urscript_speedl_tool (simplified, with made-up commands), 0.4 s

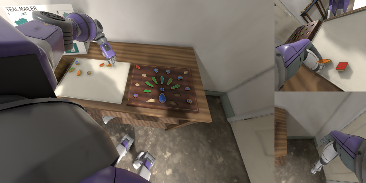R 477 176 -32, 0 100 0, 73 0 68, 96, tips 15 -12 123, 21 106 124, 4 106 125, -13 107 122. L -190 493 492, 0 100 0, -65 0 76, 9, tips 15 -28 124, 16 -60 126, 7 -44 66, -10 -41 59. Base. Head 37 62. Camera 517, 0 88 47, 100 0 0

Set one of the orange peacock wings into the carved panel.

right: speedl(in_tool([0.000, 0.000, 0.000, 0.00, 0.00, 0.00]), a=5)
right: rq_move(0)
right: set_thumb([0.000, 0.000, 0.000])
right: set_index([0.000, 0.000, 0.000])
right: set_middle([0.000, 0.000, 0.000])
right: set_ring([0.000, 0.000, 0.000])
left: speedl(in_tool([-0.027, -0.058, -0.090, 0.00, 0.00, -0.29]), a=5)
left: rq_move(255)
left: set_thumb([0.000, 0.000, 0.000])
left: set_index([0.000, -0.003, 0.001])
left: set_middle([0.000, -0.003, -0.008])
left: set_ring([0.000, -0.003, -0.005])
set_base([0.000, 0.000, 0.000])
set_head([0.00, 0.00])
